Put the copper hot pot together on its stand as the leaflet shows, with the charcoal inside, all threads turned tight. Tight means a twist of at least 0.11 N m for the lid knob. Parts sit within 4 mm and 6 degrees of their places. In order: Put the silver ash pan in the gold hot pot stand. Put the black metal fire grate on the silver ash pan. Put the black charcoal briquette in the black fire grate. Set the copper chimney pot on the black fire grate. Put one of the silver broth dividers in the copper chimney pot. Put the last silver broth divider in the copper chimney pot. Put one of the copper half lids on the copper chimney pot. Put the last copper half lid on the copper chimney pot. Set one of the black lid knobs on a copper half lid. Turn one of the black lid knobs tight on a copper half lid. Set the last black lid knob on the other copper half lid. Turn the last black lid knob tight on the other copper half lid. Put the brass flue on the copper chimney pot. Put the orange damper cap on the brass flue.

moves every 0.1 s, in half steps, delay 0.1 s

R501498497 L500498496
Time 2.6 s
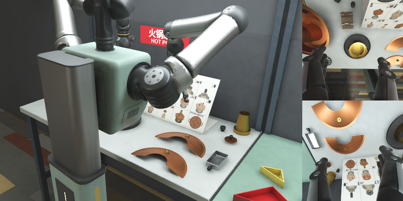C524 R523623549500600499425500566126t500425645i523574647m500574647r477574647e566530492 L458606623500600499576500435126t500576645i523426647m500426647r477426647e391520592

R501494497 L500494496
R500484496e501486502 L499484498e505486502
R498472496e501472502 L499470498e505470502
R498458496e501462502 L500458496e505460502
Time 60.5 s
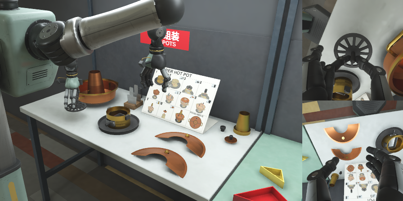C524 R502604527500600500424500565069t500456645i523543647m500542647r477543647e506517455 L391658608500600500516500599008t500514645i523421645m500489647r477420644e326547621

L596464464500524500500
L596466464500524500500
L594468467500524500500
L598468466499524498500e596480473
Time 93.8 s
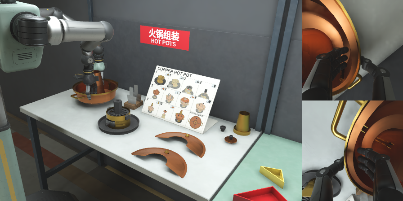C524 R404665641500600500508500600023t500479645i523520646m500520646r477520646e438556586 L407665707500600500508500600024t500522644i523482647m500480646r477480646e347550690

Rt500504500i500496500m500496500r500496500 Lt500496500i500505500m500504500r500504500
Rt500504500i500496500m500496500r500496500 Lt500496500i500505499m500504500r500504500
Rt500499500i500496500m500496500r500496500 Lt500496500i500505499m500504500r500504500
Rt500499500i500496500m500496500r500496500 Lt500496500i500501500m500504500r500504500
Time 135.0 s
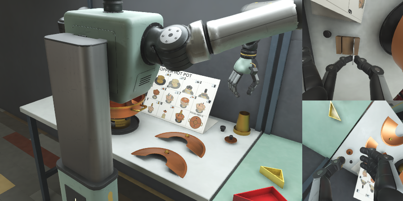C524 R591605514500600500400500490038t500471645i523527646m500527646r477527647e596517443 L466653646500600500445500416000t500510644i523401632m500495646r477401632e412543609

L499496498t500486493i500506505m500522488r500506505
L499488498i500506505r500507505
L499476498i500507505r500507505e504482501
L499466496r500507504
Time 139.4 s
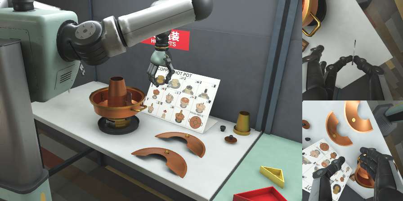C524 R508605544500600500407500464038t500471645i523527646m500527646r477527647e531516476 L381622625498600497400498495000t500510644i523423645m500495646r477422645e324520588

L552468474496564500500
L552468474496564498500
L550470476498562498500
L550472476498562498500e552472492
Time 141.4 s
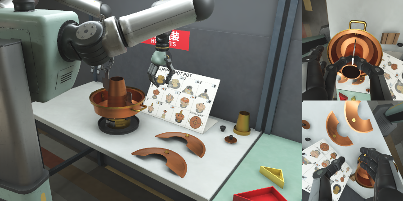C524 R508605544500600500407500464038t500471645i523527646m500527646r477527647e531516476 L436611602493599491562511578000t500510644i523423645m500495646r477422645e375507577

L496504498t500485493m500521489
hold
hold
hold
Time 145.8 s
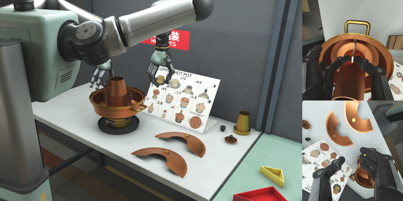C524 R508605544500600500407500464038t500471645i523527646m500527646r477527647e531516476 L434630603492599491563512577013t500517644i523416642m500486646r477416642e377522582

L496464496t500502501i500487491r500488491
L496474498i500491492r500492493
L498486498i500493494r500494495
Lr500496497
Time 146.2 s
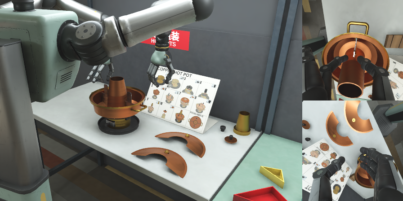C524 R508605544500600500407500464038t500471645i523527646m500527646r477527647e531516476 L434623603492599491563512577021t500521645i523401632m500481646r477401632e376517582

L498498498
Li500497498
Rm500501500r500501500
Rt500493502i500512503m500507502r500511502 Li500497497
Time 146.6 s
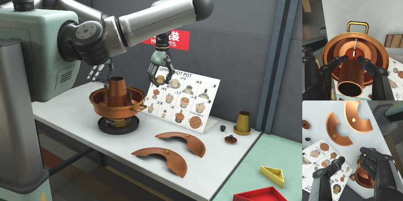C524 R508605544500600500407500464038t500471645i523527646m500527646r477527647e531516476 L434623603492599491563512577021t500520645i523400632m500481646r477397629e376517581

Rt500478505i500535502m500522504r500532503
Rt500462503i500553495m500537502r500561491
Rt500463499i500559482m500536498r500556486 Li500499499
Rt500470495i500542481m500527496r500536485
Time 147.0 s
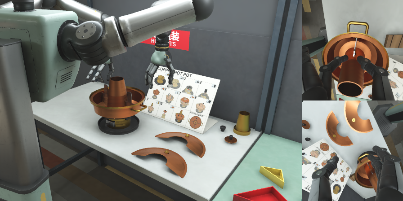C524 R508605544500600500407500464090t500447650i523569647m500554651r477571647e531516476 L434623603492599491563512577021t500520645i523398629m500481646r477397629e376517581

Rt500484496i500521488r500514492
Ri500510492r500512491
hold
R498500498500502500500t500500499m500499500 L494498498
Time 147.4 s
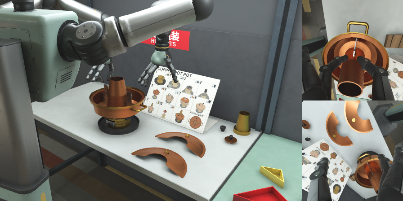C524 R508605544500600500407500464126t500426646i523600631m500574647r477599633e531516476 L434623603492599491563512577021t500520645i523398629m500481646r477397629e376517581

R504510500500514500500t500504499i500502499m500495500 L482496499
R510520499498530500500t500507499m500492500r500501499 L466490500502500498500
R516532501498546500500t500509500m500490500 L440486500
R520540503498556502500t500510500m500490500 L418482500502500498500
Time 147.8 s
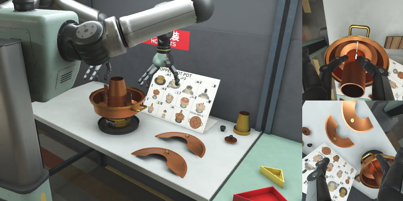C524 R510609544500600499402499479118t500431645i523603628m500567647r477602630e532518477 L429622603493599492563511577021t500520645i523398629m500481646r477397629e372516583

R522546500498562502500t500509500m500489500 L406478501504500498500
R524544500498564500500t500507499m500490499e503520512 L406478501504500498500
R526546500498564500500t500506499m500490499e501516514 L404478501502498498500
R524546502498562500500t500506500m500496500 L406478501502500498500e400502507
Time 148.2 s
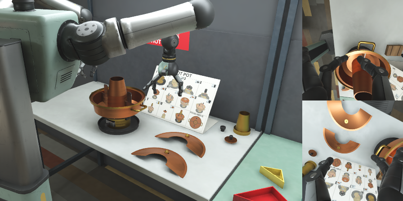C524 R516619545498600498404499527095t500441645i523603629m500554647r477601631e533523478 L409617604495600494563508578021t500520645i523398629m500481646r477397629e351510586

R524546502498562500500t500507500m500495500 L404478503504500498500e398508501
R524546502496562500500t500508500m500496500 L402480503504500498500
R524544500496562498500t500500501m500493500 L404478501502500498500
R526546500496564498500t500509501i500497502m500479499r500499501 L404476501502500498500
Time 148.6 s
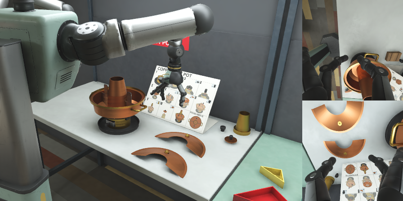C524 R522630545496600496427500569082t500448645i523603629m500548646r477601631e534528480 L388613604497600497563504578021t500520645i523398629m500481646r477397629e328509585

R526546500498562498500t500500499i500499500m500499500r500502498 L404478501502500498500
R526546502498562498500t500503499i500501499m500505500r500502498 L404478501504500498500e415498466
R524546502496562498500t500503499m500509500 L410480500
R524546500496562498500t500502500m500505500r500503497 L418480500502500500500
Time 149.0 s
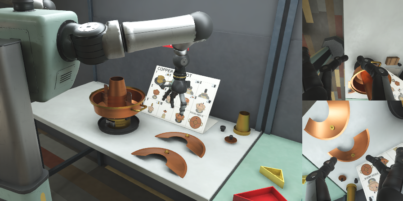C524 R528641546496600495468504595076t500450645i523602629m500544647r477601631e534534483 L368608605500600499563501578021t500520645i523398629m500481646r477397629e307508578

R526548502496562498500r500503497e497526520 L434486501502500500500
R526548502496562498500e494528525 L458490499
R526550500496562498500e494528523 L480494499
R528550500494562498500
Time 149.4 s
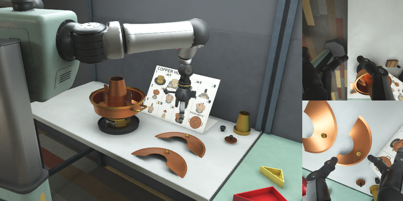C524 R534652546494600493516508598077t500452645i523603629m500546647r477601631e534541487 L355605605500600500563500578021t500520645i523398629m500481646r477397629e293510571

R528550500494562496500
R524550502496560496500
R518544499498546496500
R512530499498530498500
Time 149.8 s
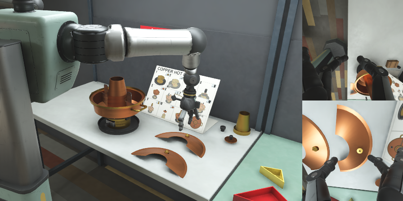C524 R540663547493599492558511580077t500452645i523603629m500546647r477601631e532549492 L355605605500600500563500578021t500520645i523398629m500481646r477397629e293511571

R504514500500514498500
hold
R498498498500500500500
R500498498
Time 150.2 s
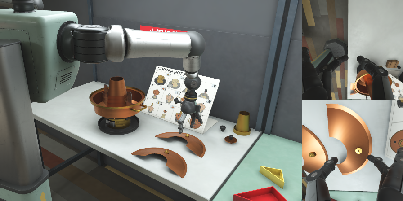C524 R541667547493599492566511574077t500452645i523603629m500546647r477601631e531552493 L355605605500600500563500578021t500520645i523398629m500481646r477397629e293511571

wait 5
L500498498
hold
hold
hold
R496508494
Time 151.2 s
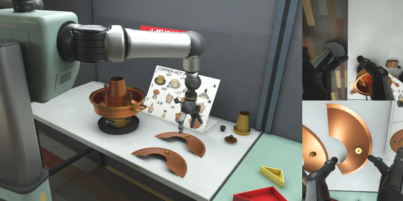C524 R541667547493599491566511574077t500452645i523603629m500546647r477601631e531552494 L355605605500600500563500578021t500520645i523398629m500481646r477397629e293511571

R491518493
R491530493
R494534494
R496530494
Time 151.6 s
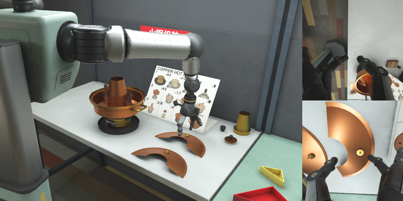C524 R540671546492599491566512574077t500452645i523603629m500546647r477601631e531554494 L355605605500600500563500578021t500520645i523398629m500481646r477397629e293511571

R498524498
R498512498
hold
R500498498502502500500
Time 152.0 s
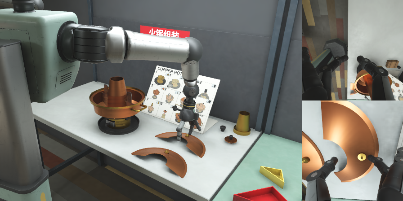C524 R539676545492599491566512575077t500452645i523603629m500546647r477601631e530558495 L355605605500600500563500578021t500520645i523398629m500481646r477397629e293511571

hold
hold
R494498494
R489498491
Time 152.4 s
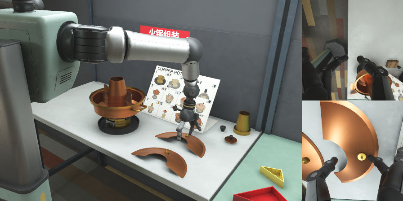C524 R540676545492599492566511574077t500452645i523603629m500546647r477601631e530558495 L355605605500600500563500578021t500520645i523398629m500481646r477397629e293511571

R489498489e500494500
R491498489
R498498494
R504498502m500498500
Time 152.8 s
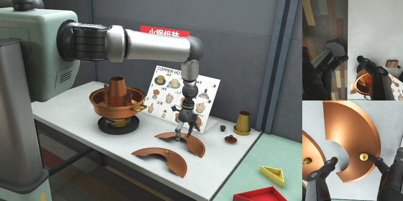C524 R538676544492599492566511574079t500452645i523603629m500548647r477601631e531556493 L356605605500600500563500578021t500520645i523398629m500481646r477397629e293510571

R509498509
R507498510
R504498504
hold
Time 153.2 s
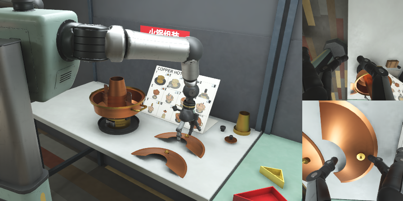C524 R539676545492599492566511574077t500452645i523603629m500547647r477601631e530557495 L355605605500600500563500578021t500520645i523398629m500481646r477397629e293510571

R500498498
Rt500501500m500498500r500502498
Rt500504500m500495500
Rt500508500m500491500
Rt500510500m500489500
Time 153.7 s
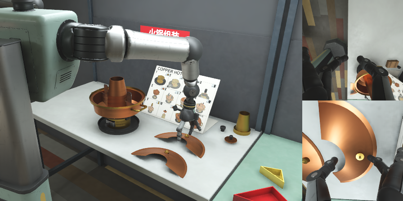C524 R540676546492599492566511574074t500453645i523603629m500545647r477600632e530557495 L355605605500600500563500578021t500520645i523398629m500481646r477397629e293510571

Rt500509500m500495500
Rt500504500m500495500
Rt500504500m500499500
Rt500502500i500499501m500497500
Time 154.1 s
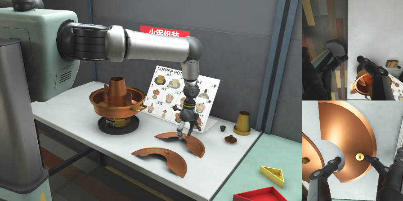C524 R540676546492599492566511574057t500462645i523603629m500536647r477600632e530557495 L355605605500600500563500578021t500520645i523398629m500481646r477397629e293510571

Rt500507499i500496503m500489498r500501499
Rt500512498i500494505m500480496r500498502
Rt500513497i500494505m500478495r500495504
Rt500498500i500503497m500504501r500504496
Rt500496501i500505496m500508502r500505496
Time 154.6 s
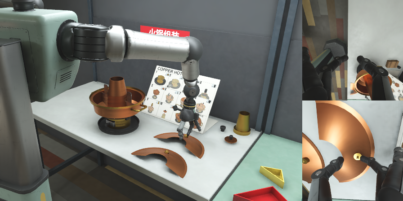C524 R540676546492599492566511574039t500469644i523598633m500526645r477597634e530557495 L355605605500600500563500578021t500520645i523398629m500481646r477397629e293510571

Rt500495501m500509502r500506495
Rt500497501m500508502
Rt500499500m500502500
Rm500499500
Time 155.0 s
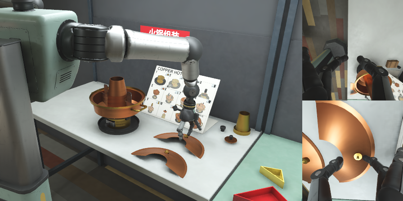C524 R540676546492599492566511574051t500465645i523603629m500534647r477603629e530557495 L355605605500600500563500578021t500520645i523398629m500481646r477397629e293510571

R498502498t500501500
R500506498m500498500
R500506498
R500506498
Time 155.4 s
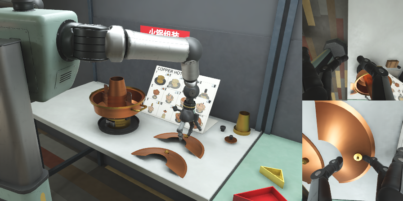C524 R540677546492599492566511574050t500465645i523603629m500533647r477603629e530558495 L355605605500600500563500578021t500520645i523398629m500481646r477397629e293510571

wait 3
Rm500496500
Rm500495500
hold
Rm500494500
hold
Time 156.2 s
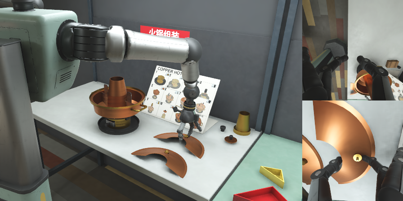C524 R540678546493599492566511574048t500465645i523603629m500531647r477603629e529558496 L355605605500600500563500578021t500520645i523398629m500481646r477397629e293510571

Rm500494500
Rt500501500
Rt500506499i500499501m500490498r500499501
Rt500513497i500496504m500481494r500496503
Rt500518495i500493506m500474491r500493506
Ri500493506r500494505
Rt500518496i500494505m500475492r500494505
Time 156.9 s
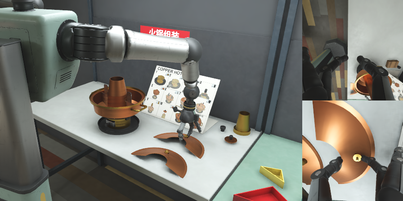C524 R540678546493599492566511574044t500466645i523598633m500528646r477598633e529558495 L355605605500600500563500578021t500520645i523398629m500481646r477397629e293510571

Ri500493505r500494505
Ri500494504r500494505
hold
Ri500495503
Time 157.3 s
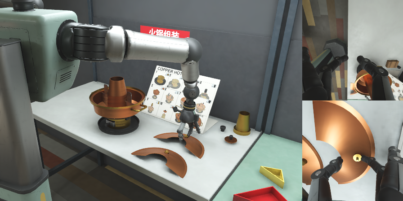C524 R540678546493599493567510574044t500467645i523590639m500528646r477591639e530558495 L355605605500600500563500578021t500520645i523398629m500481646r477397629e293510571

Ri500495503
R498492498
R498478498i500496502r500501499
R498458500
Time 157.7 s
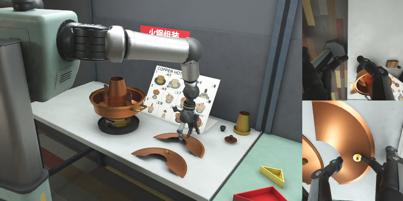C524 R540677545493599492566511574044t500467645i523585642m500528647r477588641e530558495 L355605605500600500563500578021t500520645i523398629m500481646r477397629e293510571

R496442498500498500500i500497501
R488422501502490500500i500497501
R478406502502482500500i500496502e511446481
R466400504502474502500
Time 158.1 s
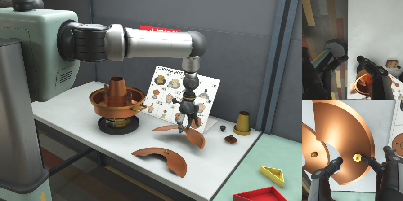C524 R538664546493600493563510577044t500467645i523581644m500529647r477585643e532551491 L356605605500600500563500578021t500520645i523398629m500481646r477397629e293510571

R454400505502464502500
R444408506504454502500
R440420508504450502500
R438430506504450500500
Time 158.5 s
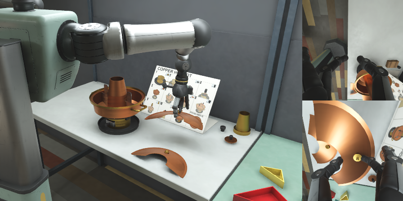C524 R528643548494600494537507593044t500467645i523579645m500529647r477585643e534540485 L355605605500600500563500578021t500520645i523398629m500481646r477397629e293510571

R436438507504448500500e493466513
R436444509504448502500e491466517
R438448508504448500500
R438452506504448500500
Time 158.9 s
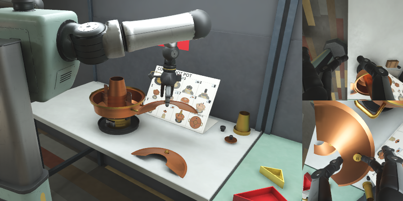C524 R514630550496600496497504600044t500467645i523579645m500529647r477585643e533533486 L355605605500600500563500578021t500520645i523398629m500481646r477397629e293510571

R436454507504448500500e486460523
R436458509502450500500e482454529
R436460509502448500500e480462531
R436462507504448500500e480470529
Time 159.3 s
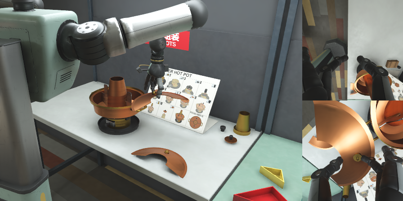C524 R501621552498600498459501591044t500467645i523579645m500529647r477585643e531525490 L355605605500600500563500578021t500520645i523398629m500481646r477397629e293510571

R436464507504448498500
R438466506502448498500
R438468506502448498500
R438468508502448498500
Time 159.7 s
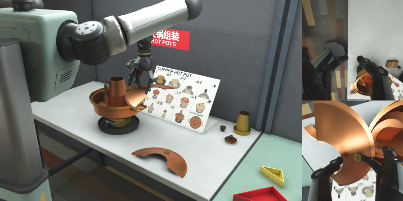C524 R487614554500600499426500567044t500467645i523579645m500529647r477585643e526519496 L355605605500600500563500578021t500520645i523398629m500481646r477397629e293510571

R436470507502448498500
R438474506502450498500e470472534
R438474506502448498500e465470537
R438476506502448498500e465474537
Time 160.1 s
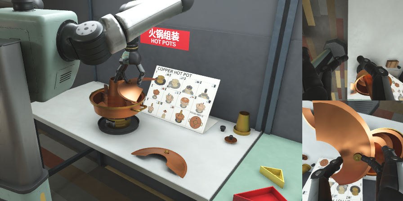C524 R473608557502600502406501533044t500467645i523579645m500529647r477585643e520513503 L355605605500600500563500578021t500520645i523398629m500481646r477397629e293510571

R438478506502450496500e463478539
R440482506502450496500e459478539
R438484506502448496500e457480537
R438488506502448496500e457484537
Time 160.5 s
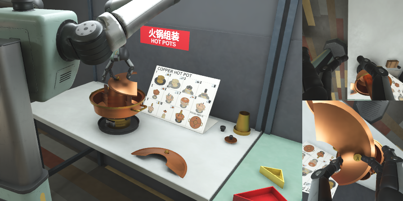C524 R460604559504600504400504493044t500467645i523579645m500529647r477585643e512507511 L355605605500600500563500578021t500520645i523398629m500481646r477397629e293510571

R440494506500448496500e455486539
R440502506500450496500e449490542
R440510506500450496500e449496542
R440524506502450496500e449506544
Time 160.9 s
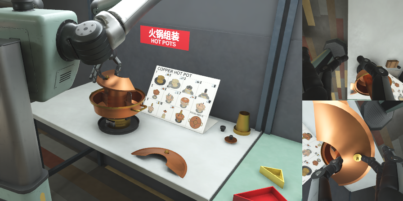C524 R446604561505600505411507455044t500467645i523579645m500529647r477585643e501504520 L355605605500600500563500578021t500520645i523398629m500481646r477397629e293510571

R442544506502450496500e445516548
R452562503500456496500
R466576502500470496500
R482570499502484498500
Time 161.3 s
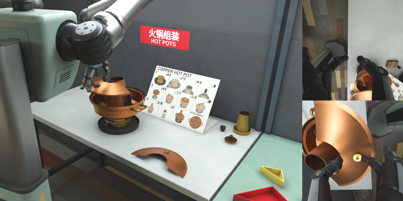C524 R434616563507600507432510427044t500467645i523579645m500529647r477585643e490507531 L355605605500600500563500578021t500520645i523398629m500481646r477397629e293510571

R492550497502492500500
R498526496
R500510496
hold
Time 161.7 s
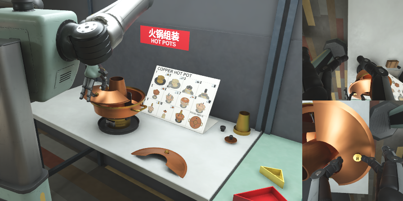C524 R432626563507599508437510423044t500467645i523579645m500529647r477585643e486515536 L355605605500600500563500578021t500520645i523398629m500481646r477397629e293510571

hold
R502496498
hold
hold
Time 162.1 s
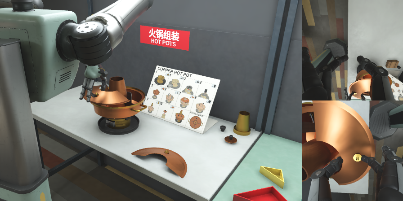C524 R432626563507599508436510424044t500467645i523579645m500529647r477585643e486515536 L355605605500600500563500578021t500520645i523398629m500481646r477397629e293510571

hold
hold
hold
R502496496
